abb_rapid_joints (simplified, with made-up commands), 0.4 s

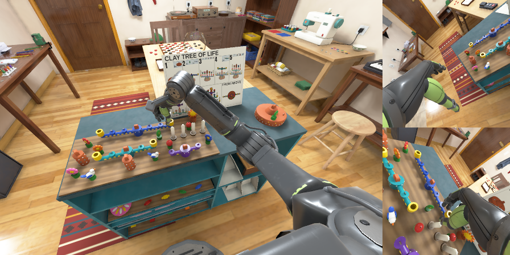R joints 56 16 -41 91 39 -88 16, 572 -54 114, 1 -3 -100, 87 48 -1, 26, tips 15 26 125, 24 67 126, 6 67 125, -10 40 66, -21 39 60. L joints 114 93 -83 122 87 -84 29, 377 399 264, 1 0 -100, -100 0 -1, 96, tips 15 12 123, 21 -106 124, 4 -106 125, -13 -107 122, -28 -104 102. Torso joints 344. Base. Camera 99 -22 535, 67 -21 -71, -30 -95 0
T_ROB_R: MoveAbsJ [56.4,16.1,-40.8,90.8,38.9,-87.7,15.6], v10, fine, tool0;
T_ROB_R: g_MoveTo 25.8;
T_ROB_R: Set_thumb [14.7,26.4,124.7];
T_ROB_R: Set_index [23.8,67.0,125.8];
T_ROB_R: Set_middle [6.2,67.3,125.3];
T_ROB_R: Set_ring [-10.0,40.4,66.2];
T_ROB_R: Set_little [-21.0,39.1,59.8];
T_ROB_L: MoveAbsJ [113.6,93.3,-82.8,122.5,86.8,-83.9,29.3], v10, fine, tool0;
T_ROB_L: g_MoveTo 96.0;
T_ROB_L: Set_thumb [15.1,12.0,123.1];
T_ROB_L: Set_index [21.1,-105.7,124.2];
T_ROB_L: Set_middle [4.0,-106.2,125.3];
T_ROB_L: Set_ring [-12.5,-106.9,121.6];
T_ROB_L: Set_little [-28.1,-104.4,102.2];
Set_torso [344.2];
Set_base [0.0,0.0,0.0];

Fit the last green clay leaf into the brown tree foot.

T_ROB_R: MoveAbsJ [54.9,12.2,-43.2,86.8,36.1,-83.3,15.7], v150, fine, tool0;
T_ROB_R: g_MoveTo 25.9;
T_ROB_R: Set_thumb [14.7,26.3,124.7];
T_ROB_R: Set_index [23.8,67.1,125.8];
T_ROB_R: Set_middle [6.1,67.8,125.3];
T_ROB_R: Set_little [-20.7,39.2,59.9];
T_ROB_L: MoveAbsJ [113.6,93.2,-82.8,122.5,86.9,-84.0,29.4], v10, fine, tool0;
